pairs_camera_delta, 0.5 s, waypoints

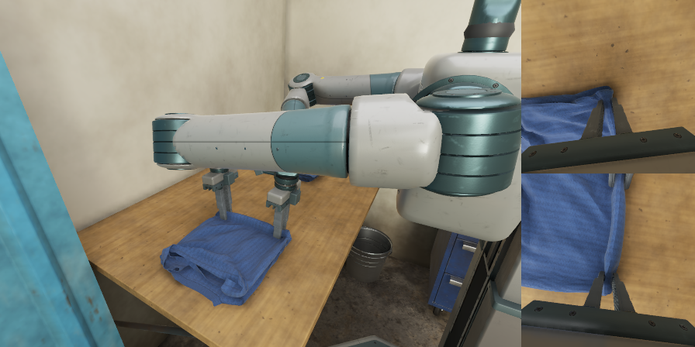R 59 183 853, -7 89 45, 52 -35 78, 20. L -120 141 947, 8 93 37, 52 -35 78, 19. Base. Camera 538, -1 -91 -41

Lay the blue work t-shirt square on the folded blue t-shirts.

R: position x=-5 y=+5 z=-6 grip=-13 | L: position x=-5 y=+6 z=-6 rotation rx=+0.0 ry=+0.1 rz=-0.1 grip=-12 | base forward=+0 left=+0 turn_left=+0.0
